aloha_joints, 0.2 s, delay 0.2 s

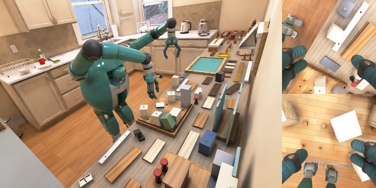R joints 128 40 -107 101 -72 60 -23, 457 -11 153, 19 3 -98, 21 -98 1, 63, tips 0 -41 145, 12 40 147, -12 40 146. L joints 90 90 -54 104 -71 107 68, 403 360 278, 0 -1 -100, 88 48 0, 66, tips 0 42 145, 12 -41 146, -12 -41 146. Torso joints 478. Base. Camera 897 -688 639, -55 66 -51, 81 57 -13
[1.575, 1.573, -0.939, 1.809, -1.232, 1.866, 1.192, 0.52, 0.000, 0.042, 0.145, 0.012, -0.041, 0.146, -0.012, -0.041, 0.146, 2.230, 0.695, -1.873, 1.764, -1.249, 1.043, -0.401, 0.50, 0.000, -0.041, 0.145, 0.012, 0.040, 0.147, -0.012, 0.040, 0.146, 0.478, 0.000, 0.000, 0.000]

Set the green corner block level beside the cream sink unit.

[1.576, 1.560, -0.943, 1.793, -1.240, 1.869, 1.187, 0.52, 0.000, 0.041, 0.145, 0.012, -0.041, 0.147, -0.012, -0.041, 0.146, 2.223, 0.690, -1.873, 1.749, -1.247, 1.046, -0.417, 0.51, 0.000, -0.041, 0.145, 0.012, 0.040, 0.147, -0.012, 0.040, 0.146, 0.478, 0.011, 0.001, -0.037]
